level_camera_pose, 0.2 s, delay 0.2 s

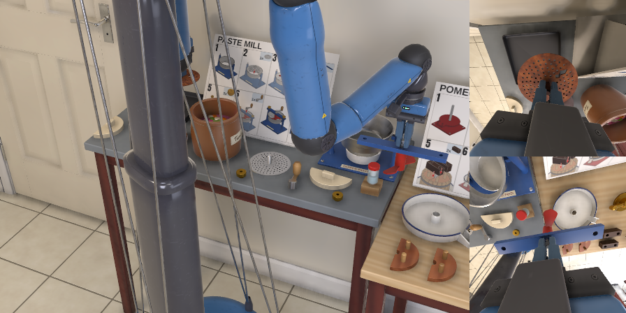R 401 878 1349, 0 100 -1, 90 0 -43, 9. L -206 932 1881, 0 100 -1, 77 -1 -63, 11. Base. Camera 1087, -2 56 83, 100 3 0
R600719587500600499590500457009 L448733720500600499577499437011 B500500500

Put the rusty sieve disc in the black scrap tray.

R600719587500600500590500457000 L442751728500600500583500444000
